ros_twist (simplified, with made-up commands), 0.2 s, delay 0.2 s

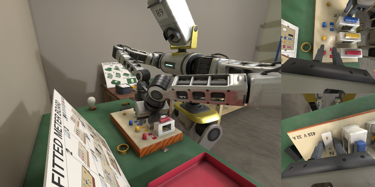R 254 -8 855, 0 0 -100, -23 97 0, 36. L 311 200 914, 3 -58 -81, -100 -6 1, 27. Base. Camera 462 669 1183, -26 -92 -29, -96 28 -2

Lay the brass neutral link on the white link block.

right_twist: {linear: {x: 0.000, y: 0.000, z: 0.050}, angular: {x: 0.00, y: 0.00, z: 0.00}}
right_gripper: {position: 0.036}
left_twist: {linear: {x: 0.000, y: 0.000, z: 0.000}, angular: {x: 0.00, y: 0.00, z: 0.00}}
left_gripper: {position: 0.027}
cmd_vel: {linear: {x: 0.000, y: 0.000}, angular: {z: 0.00}}
